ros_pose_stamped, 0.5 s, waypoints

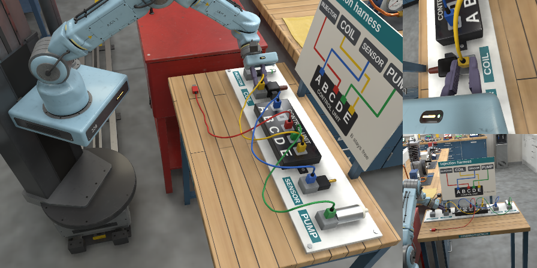R 678 184 63, 44 -70 -56, -85 -53 -1, 19. Base. Camera 785 -687 744, -22 64 -73, 95 33 1
pose: {position: {x: 0.6784, y: 0.1844, z: 0.0633}, orientation: {x: 0.770, y: -0.431, z: 0.412, w: 0.225}}
gripper: {position: 0.0189}
base: {forward: 0.0000, left: 0.0000, turn_left: 0.000}

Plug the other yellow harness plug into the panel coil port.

pose: {position: {x: 0.6755, y: 0.1863, z: 0.0650}, orientation: {x: 0.770, y: -0.431, z: 0.413, w: 0.225}}
gripper: {position: 0.0290}
